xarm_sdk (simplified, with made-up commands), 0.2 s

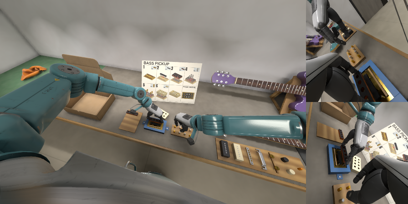R 396 -49 933, 0 0 -100, 70 71 0, 12, tips 15 28 124, 16 65 125, 6 44 74. L 435 94 881, 0 0 -100, -1 100 0, 57, tips 15 3 125, 15 -93 127, 6 -44 63. Base. Head 16 50. Camera 113 20 1455, 61 18 -77, 27 -96 0
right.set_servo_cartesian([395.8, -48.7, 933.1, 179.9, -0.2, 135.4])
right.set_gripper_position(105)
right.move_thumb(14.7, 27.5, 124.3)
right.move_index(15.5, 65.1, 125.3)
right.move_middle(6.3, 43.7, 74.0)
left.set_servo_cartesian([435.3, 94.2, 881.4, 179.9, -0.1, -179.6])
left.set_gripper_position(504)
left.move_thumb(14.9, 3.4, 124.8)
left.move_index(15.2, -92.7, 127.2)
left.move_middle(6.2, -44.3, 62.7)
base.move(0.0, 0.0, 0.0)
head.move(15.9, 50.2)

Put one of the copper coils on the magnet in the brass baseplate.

right.set_servo_cartesian([395.7, -48.3, 933.0, 179.9, -0.2, 135.4])
right.set_gripper_position(106)
right.move_thumb(14.8, 27.2, 124.2)
right.move_index(14.6, 65.5, 125.6)
right.move_middle(6.2, 43.6, 74.0)
left.set_servo_cartesian([435.3, 90.5, 877.1, 180.1, 0.1, -179.5])
left.set_gripper_position(367)
left.move_thumb(15.2, -12.6, 126.4)
left.move_index(15.3, -84.0, 128.0)
left.move_middle(6.2, -44.3, 62.6)
head.move(15.8, 50.3)
